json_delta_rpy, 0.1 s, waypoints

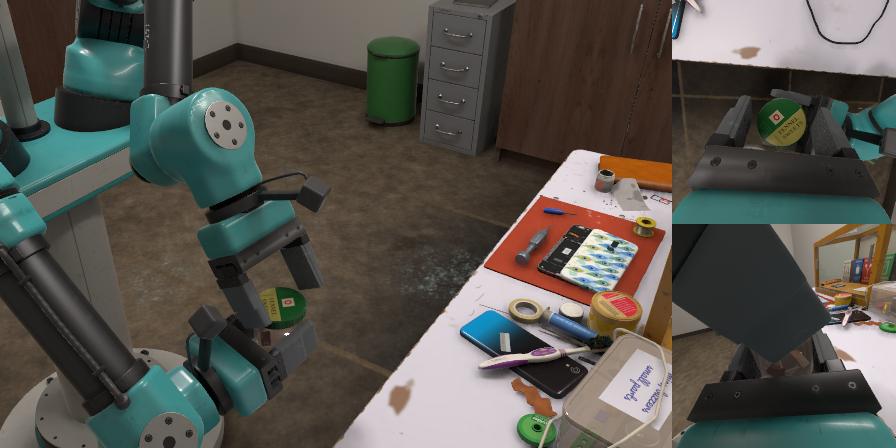R 716 -199 852, 23 96 17, 97 -23 0, 56. L 719 -208 900, 52 -6 -85, -12 -99 0, 74. Camera 1073 -654 1355, -45 71 -54, 84 54 0

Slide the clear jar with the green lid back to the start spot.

{"right": {"position": {"x": 0.1, "y": 0.2, "z": 0.0}, "rotation": {"roll": -0.1, "pitch": 0.0, "yaw": -0.1}, "grip": 0.49}, "left": {"position": {"x": 1.1, "y": -0.7, "z": -1.9}, "rotation": {"roll": -1.0, "pitch": -7.2, "yaw": -0.7}}}
